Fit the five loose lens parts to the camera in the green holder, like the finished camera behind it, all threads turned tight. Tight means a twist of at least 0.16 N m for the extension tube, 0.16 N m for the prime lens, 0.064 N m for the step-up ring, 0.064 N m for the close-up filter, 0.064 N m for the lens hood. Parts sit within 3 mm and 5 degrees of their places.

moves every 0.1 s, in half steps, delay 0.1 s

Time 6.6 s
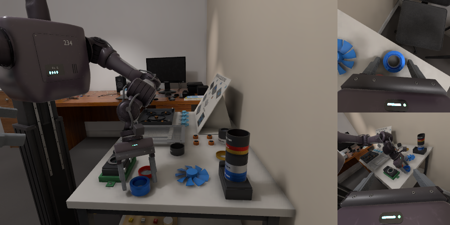C516 R422529335565535568564522427110e313513330 L473588363515590460407500464078e471527467

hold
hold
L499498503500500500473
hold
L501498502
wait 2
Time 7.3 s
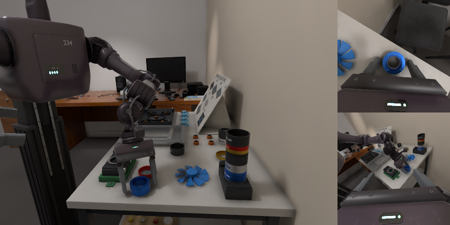C516 R422529336565535568564522427110e313513330 L473589363515590460407500464065e471527467

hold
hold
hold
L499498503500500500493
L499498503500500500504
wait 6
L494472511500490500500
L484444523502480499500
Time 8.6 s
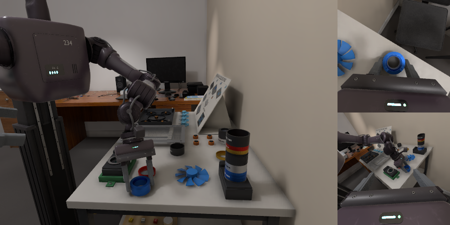C516 R422529335565535568564522427110e313513330 L473586364516590460408500461057e471527467

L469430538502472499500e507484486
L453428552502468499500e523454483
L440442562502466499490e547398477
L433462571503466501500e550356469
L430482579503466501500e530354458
